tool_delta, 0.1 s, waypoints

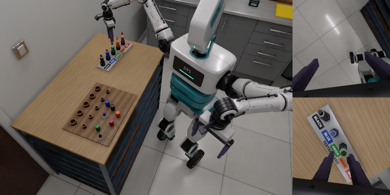R -255 961 1353, 0 100 0, -42 0 91, 41. L 272 821 410, 0 100 0, -67 0 74, 128. Base. Camera 1129, 1 78 63, 100 -1 0

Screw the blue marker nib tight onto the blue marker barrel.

R547397517501499403500 L501501500 B500500500
